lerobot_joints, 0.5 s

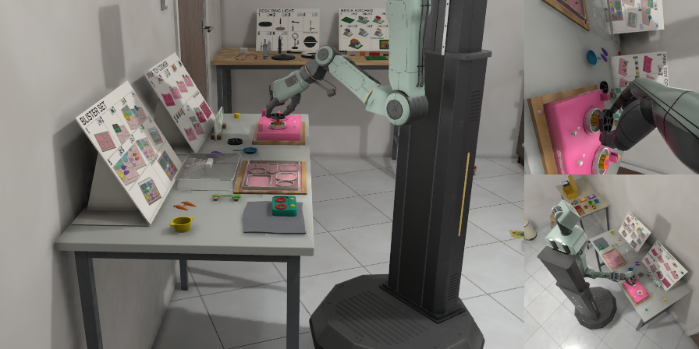R joints 86 -12 125 30 -72 -88, 204 -419 92, -9 -59 -80, 99 -15 0, 29, tips 19 24 149, 19 90 150, 8 54 76, -13 51 67. Torso joints 679. Base. Camera 1319 1229 601, -50 -79 -35, -84 54 -1
{"j1.pos": 85.6, "j2.pos": -12.1, "j3.pos": 125.3, "j4.pos": 29.9, "j5.pos": -72.4, "j6.pos": -88.1, "grip.pos": 25, "thumb_x.pos": 19.0, "thumb_y.pos": 23.5, "thumb_z.pos": 148.6, "index_x.pos": 19.0, "index_y.pos": 89.6, "index_z.pos": 150.3, "middle_x.pos": 8.3, "middle_y.pos": 53.6, "middle_z.pos": 76.3, "ring_x.pos": -13.4, "ring_y.pos": 51.0, "ring_z.pos": 67.2, "t1.pos": 679.2, "forward.pos": 0.0, "left.pos": 0.0, "turn_left.pos": 0.0}

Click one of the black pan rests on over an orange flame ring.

{"j1.pos": 85.6, "j2.pos": -12.6, "j3.pos": 123.7, "j4.pos": 30.3, "j5.pos": -70.6, "j6.pos": -89.2, "grip.pos": 12, "thumb_x.pos": 19.7, "thumb_y.pos": 31.5, "thumb_z.pos": 147.5, "index_x.pos": 20.0, "index_y.pos": 81.9, "index_z.pos": 149.6, "middle_x.pos": 8.3, "middle_y.pos": 53.1, "middle_z.pos": 76.6, "ring_x.pos": -13.4, "ring_y.pos": 50.8, "ring_z.pos": 67.7, "t1.pos": 679.3, "forward.pos": 0.0, "left.pos": 0.0, "turn_left.pos": 0.0}
